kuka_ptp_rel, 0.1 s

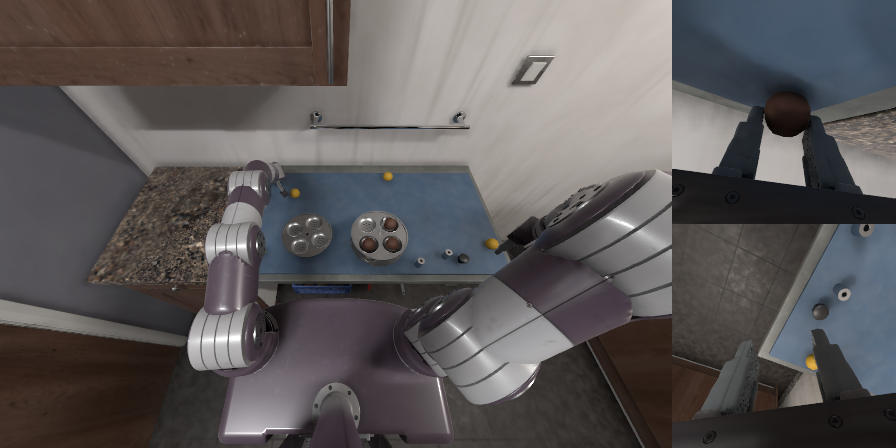R joints 54 -15 39 104 0 47 -1, 242 -440 1133, 5 -7 -100, 81 59 0, 50. L joints 4 76 7 50 -74 16 90, 738 293 913, 63 30 -71, -45 89 -1, 37. Torso joints 788. Base. Head 0 57. Camera 13 0 1650, 54 0 -84, 0 -100 0

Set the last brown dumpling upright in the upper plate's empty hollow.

L: PTP_REL {A1 -0.27, A2 -2.50, A3 -1.45, A4 4.43, A5 3.25, A6 -0.57, A7 -4.81}
L: GRIP(36.7)
